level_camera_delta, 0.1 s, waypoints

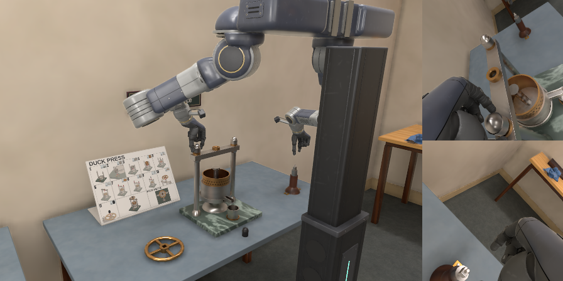R 455 510 1567, 0 100 0, 62 0 79, 31, tips 15 15 124, 15 79 125, 6 44 74, -10 40 66, -22 39 59. L -52 404 1265, -1 100 -1, -59 -1 -81, 23, tips 15 -20 125, 15 -73 126, 6 -44 73, -10 -40 64, -22 -39 58. Base. Camera 740, 1 28 96, 100 -2 0

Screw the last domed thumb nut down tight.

R500500500500498500501t499500500i500501500m500500500r500500500l500500499 L501501502501421499501t500500500i500500500m500500500r500500501l501500501 B500500501
